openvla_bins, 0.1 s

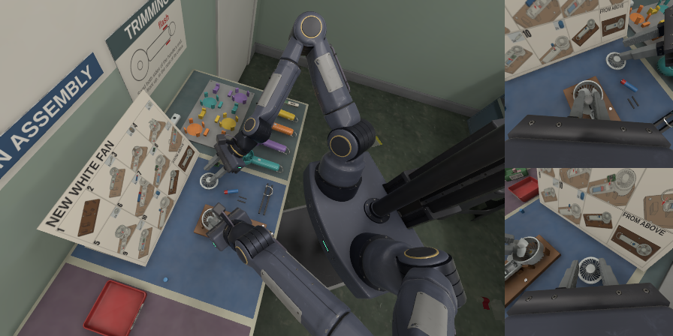R -141 17 788, -70 60 39, -47 -80 38, 38. L -111 154 697, -52 -7 85, 73 -56 40, 16. Base. Camera 773, 12 -48 -87

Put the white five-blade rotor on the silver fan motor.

125 133 134 128 128 128 87 124 125 131 128 128 128 0 128 128 128
